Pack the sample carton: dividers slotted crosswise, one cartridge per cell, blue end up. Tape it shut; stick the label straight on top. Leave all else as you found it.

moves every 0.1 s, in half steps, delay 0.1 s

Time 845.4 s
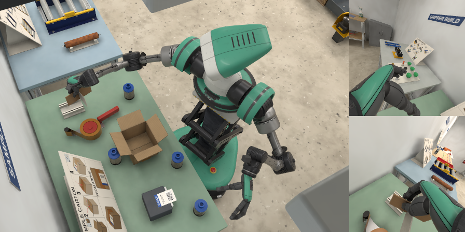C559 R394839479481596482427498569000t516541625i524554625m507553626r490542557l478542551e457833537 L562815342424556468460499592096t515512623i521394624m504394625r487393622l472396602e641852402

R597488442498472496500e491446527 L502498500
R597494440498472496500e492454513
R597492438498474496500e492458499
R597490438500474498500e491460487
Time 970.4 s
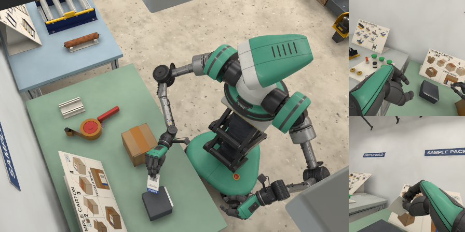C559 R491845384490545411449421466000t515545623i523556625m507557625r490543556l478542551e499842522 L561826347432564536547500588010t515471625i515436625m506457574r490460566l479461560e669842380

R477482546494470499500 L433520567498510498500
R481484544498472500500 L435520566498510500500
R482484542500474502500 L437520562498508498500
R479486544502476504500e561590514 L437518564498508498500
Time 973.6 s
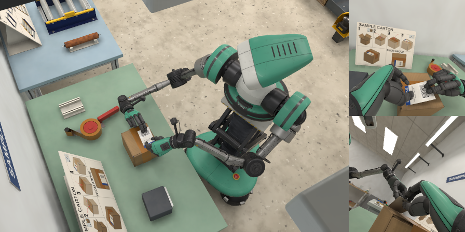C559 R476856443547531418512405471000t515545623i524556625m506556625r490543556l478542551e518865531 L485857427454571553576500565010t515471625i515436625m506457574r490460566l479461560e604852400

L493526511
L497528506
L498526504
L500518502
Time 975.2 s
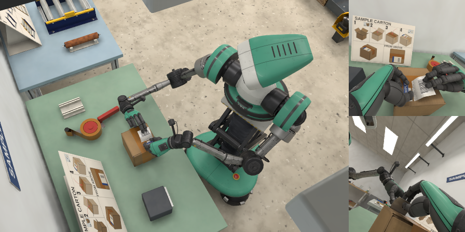C559 R476856443547531418512405471003t515541623i524559625m506560625r490543556l478542551e518865531 L484864429454571553576500565009t516471624i515436625m506457574r490460566l479461560e604855403

Rt500496500
Lt497501501
R497500506 L500504500t497501500
R492498515 L500506500t496501500
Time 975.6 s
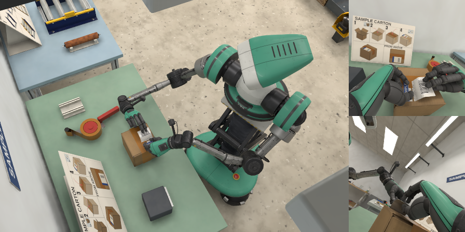C559 R476856443547531418512405471008t515537623i524560625m506560625r490543556l478542551e518865531 L484864429454571554576500565009t516470625i515436625m506457574r490460566l479461560e604855402

R485498525 L500508500
R483496530t500501500
R476490538t501505499
R473488543t500499500r500498503l501498502 Lt494501500
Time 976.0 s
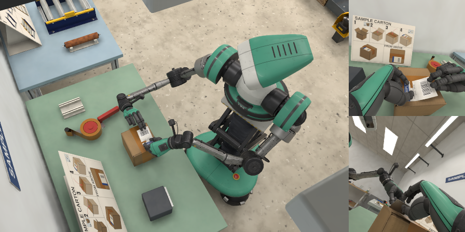C559 R474856448547531418512405471009t515536623i524560625m506560625r490543556l478542551e517863533 L484864429454570554576500565009t517470625i515436625m506457574r490460566l479461560e605855403

R469478549t500497501i500501500r500499503l500499503 L495506508
R464468561t500496501m500501500r500498507l501498506e485478512 L488506521
R461456566t500497501r500500504l500499504 L483506532t494501500e481488510
R461452566r500500502 L478506542t495502500e477480506
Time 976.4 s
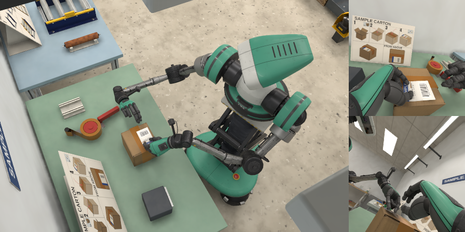C559 R468852457547531418512405471011t515535624i524561625m506561625r490541560l478540554e515860535 L483864430453570554576500565008t515470624i515436625m506457574r490460566l479461560e604854403

R464444557r500500502l500500502 L478508542t496503500e476476501
R469432547t500499500 L477510546t497505500e476474503
R479440532r500500502 L477510544e475472505
R490468517r500500502l501500501 L477508544t498506501e473472507
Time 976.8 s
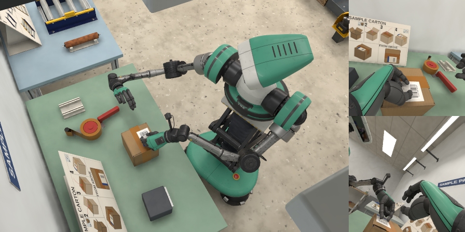C559 R461839470547531418512405471013t515533624i524561625m506561625r490541564l478539558e510853539 L478864439454570554576500565007t513468623i515436625m506457574r490460566l479461560e598848404

R498490504l501500501 L479508544t498506501e473472509
Rr500499501 L480508542t498506502e473472509
Rr500499501 L485506529e481474504
L498506504t498505501e495482489
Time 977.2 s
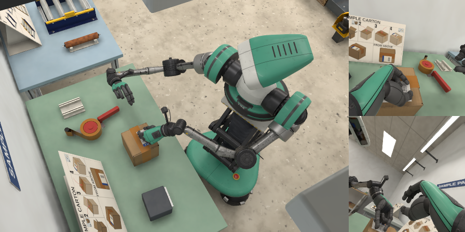C559 R460836471547531418512405471014t515532624i524561625m506561625r490541566l479539559e510853539 L474864447454570554576501565009t514470624i515436625m506457574r490460566l479461560e593842405

L510508483e511484475
L519506468e520488466
L525504456
L525504452t495501500
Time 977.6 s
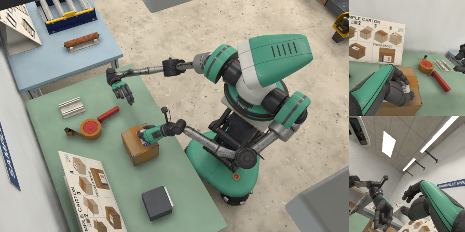C559 R460836471547531418512405472014t515532624i524561625m506561625r490540566l479539559e510853539 L476864444453570554576500565012t517474625i515436625m506457574r490460566l479461560e595840401

L523504452t495498500
L523504452t494496499
L525504452t493495499
L525504450t493494499
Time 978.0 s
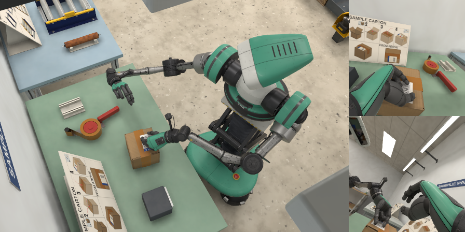C559 R460836471547531418512405472014t515532624i524561625m506561625r490540566l479539559e510853539 L481864434453570554576500565014t517475625i515436625m506457574r490460566l479461560e602841394

L523494454e527490469
L522478458498502498500t493495498
L522452460t494495498
L522424462t501499499
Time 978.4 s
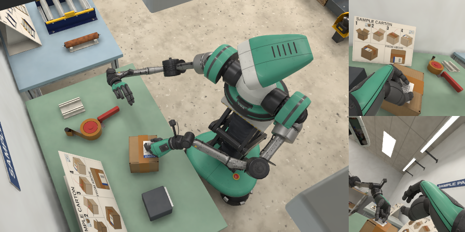C559 R460836471547531418512405471014t515532624i524561625m506561625r490540566l479539559e510853539 L485863427454571553576500565009t512471625i515436625m506457574r490460566l479461560e606839389

L519428470t504501500
L512458485t505502501e507490493
hold
hold
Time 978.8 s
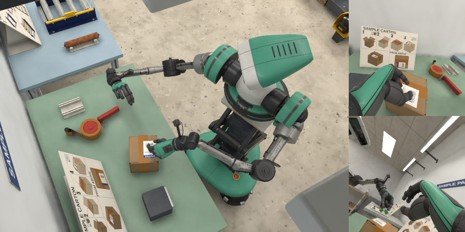C559 R460836471547531418512405472014t515532624i524561625m506561625r490540566l479539559e510853539 L489850420454571553576500565009t514470624i515436625m506457574r490460566l479461560e609834385

hold
L493506471494508497500t500503500i500497500
L488510442489514493500t500509500i500491500
L486512426485518490500t500514500i500486500
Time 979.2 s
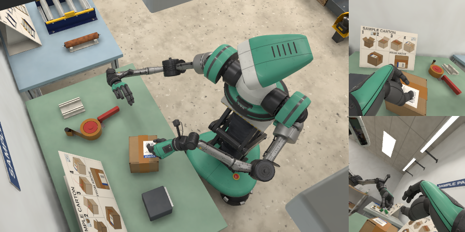C559 R460836471547531418512405471014t515532624i524561625m506561625r490540566l479539559e510853539 L488851419456572553577500564010t515471624i515436625m506457574r490460566l479461560e609834385

R500500500 L485512428485518490500t500512500i499488500
L485514428485518490500
L487516432485516490500
L488526444487514491500i500499500
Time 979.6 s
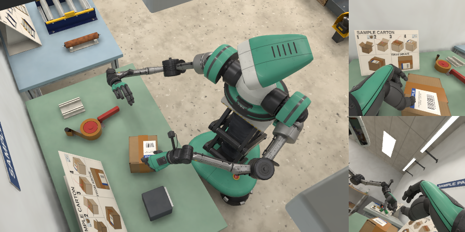C559 R460836471547531418512405471014t515532624i524561625m506561625r490540566l479539559e510853539 L486854404467580551585501553031t515485625i515421625m506457574r490460566l479461560e606829386

L490536459491510493500
L493550475
L495560487
L496566496
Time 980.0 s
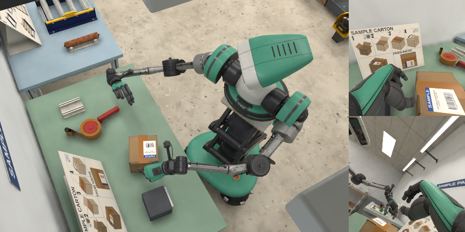C559 R460836471547531418512405471014t515532624i524561625m506561625r490540566l479539559e510853539 L484861395475585547588499547032t515486624i515421625m506457574r490460566l479461560e602829389

L496566498e499522510
L496560502
L497554506
L498534518
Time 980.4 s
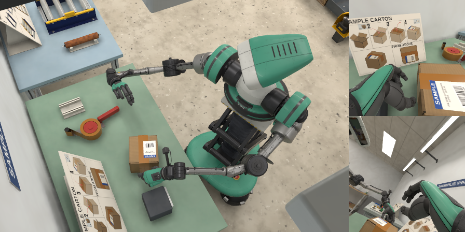C559 R460836471547531418512405471014t515532624i524561625m506561625r490540566l479539559e510853539 L483874394475585547588500547032t515486624i515421625m506457574r490460566l479461560e601834391

L499514526
L501500532
L502500536
L502500538
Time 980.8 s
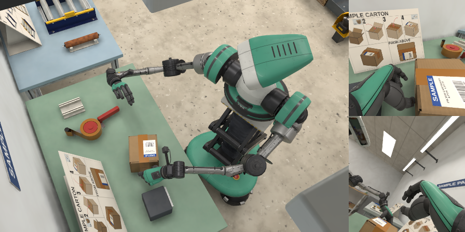C559 R460836471547531418512405471014t515532624i524561625m506561625r490540566l479539559e510853539 L483879399475585547588500547032t514486624i515421625m506457574r490460566l479461560e601836392

L502500538t502500500
L504500537
L504500537t503500500
L502500536t503501500
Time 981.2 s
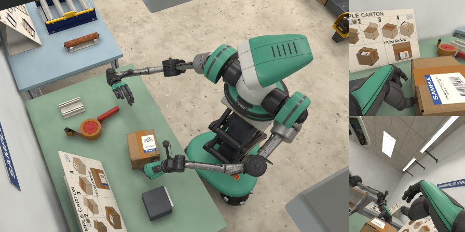C559 R460836471547531418512405471014t515532624i524561625m506561625r490540566l479539559e510853539 L483879406475585547588500547032t513485624i515421625m506457574r490460566l479461560e602837392

L502500538t503501500
L502500538
L502498536498500500500
L503496530e500496498
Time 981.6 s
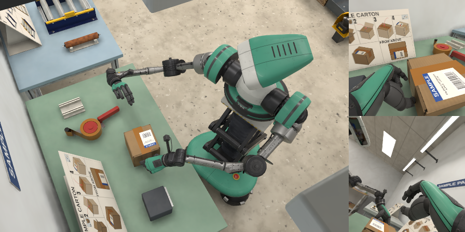C559 R460836471547531418512405471014t515532624i524561625m506561625r490540566l479539559e510853539 L484879413475585547588500547032t515486624i515421625m506457574r490460566l479461560e602838392

L506494523e502494496
L508486505t502500500
L511480493
L507486489
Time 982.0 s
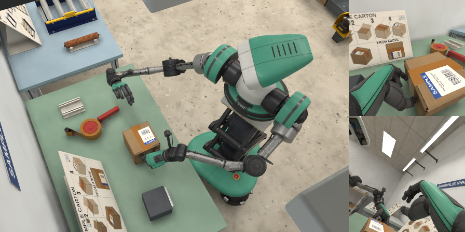C559 R460836471547531418512405471014t515532624i524561625m506561625r490540566l479539559e510853539 L485878418475585546588500547033t516486624i515420625m506457574r490460566l479461560e602838392

Lt499500500
L500498498
L500498500
Lt499500500
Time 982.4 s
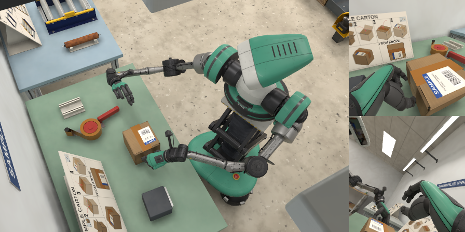C559 R460836471547531418512405471014t515532624i524561625m506561625r490540566l479539559e510853539 L486876416475585547588500547033t516486624i515420625m506457574r490460566l479461560e603837391

hold
L502494500502498500500t499497500i500503500
L502470498506494505500t499492500i500508500
L504444496511488507500t500488500i500512500
L507428495513484509500t500489500i500512500
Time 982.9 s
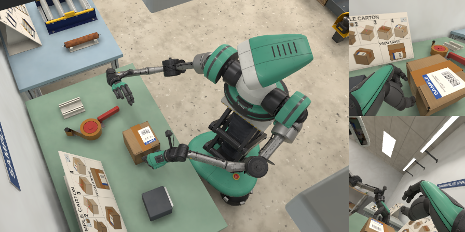C559 R460836471547531418512405471014t515532624i524561625m506561625r490540566l479539559e510853539 L486874416474584547588500548028t515483624i515424625m506457574r490460566l479461560e604837390

L508430501515482510500t501500500i500502500
L506448519513484509500t501495499i501506499m500500498r500500499l500500499
L504470539513486509500t500498500i500503500m500499500r500500501l501500500e504506498
L502488557511488507500t500497500r500500501l501500500
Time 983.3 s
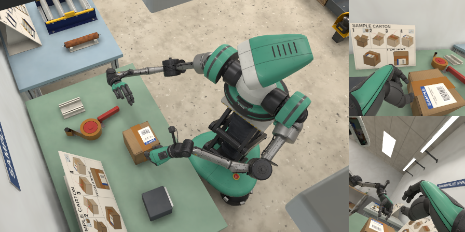C559 R460836471547531418512405471014t515532624i524561625m506561625r490540566l479539559e510853539 L486861417462577551581501558015t515475624i515433625m506457574r490460565l479461559e607836388

L502498562511488507500t500501500i500499500m500500501l500500501
L503510553508492505500t500495499i501506499m500500499r500500499l500500499
L503518530504496502500t500499500i500501500m500501500r501500500l499500500
L501526512502498500500t500499500i500501500l500500499
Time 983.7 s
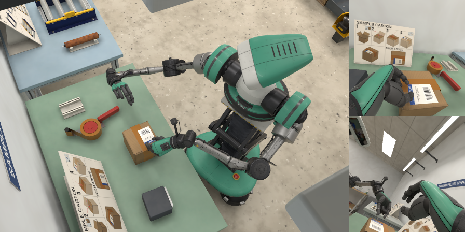C559 R460836471547531418512405472014t515532624i524561625m506561625r490540566l479539559e510853539 L486860428455571553576500564011t515472624i516437625m506456574r490460566l479461560e606840390

L500530504t500494499i500505499m500500499r500500498l500500499
L500522500t500500501i500498500m499500500r499500500l501500500
L500506500m500500501
L500498500t498504501i499495501m500500501r500500501
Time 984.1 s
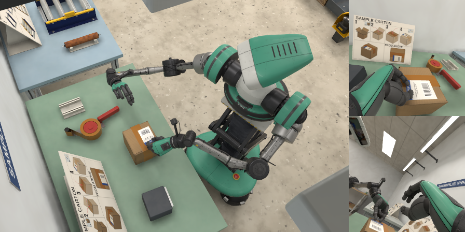C559 R460836471547531418512405471014t515532624i524561625m506561625r490540566l479539559e510853539 L487864430454571554576500565004t517468624i516440624m506457573r490460565l479461559e607843391

L497490506t497504501i499496501
L490480517t497504501
L483474532t499502500i500499500
L472482553t500500499i500501500
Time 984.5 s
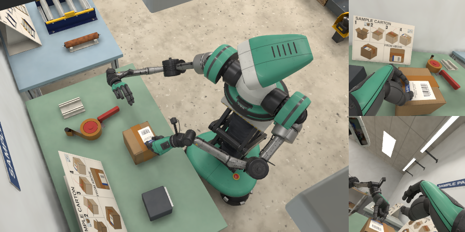C559 R460836471547531418512405471014t515532624i524561625m506561625r490540566l479539559e510853539 L485862432454571554576500565011t514472625i515435626m506457574r490460566l479461559e604842393

L465492567e456488538
L465500569t501499500e456480536
L472506555e463474526
L483518532e479478512
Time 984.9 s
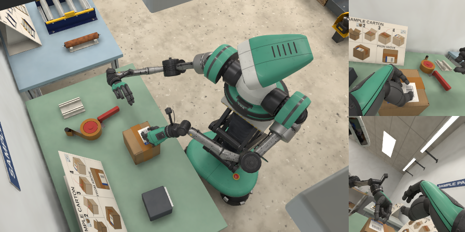C559 R460836471547531418512405471014t515532624i524561625m506561625r490540566l479539559e510853539 L479860443454571554576500565010t515471624i515436626m506457574r490460566l479461559e597840398

L493524513e492480499
L500520502e499484494
L502510500e499486492
L502502500t499500500e499486492
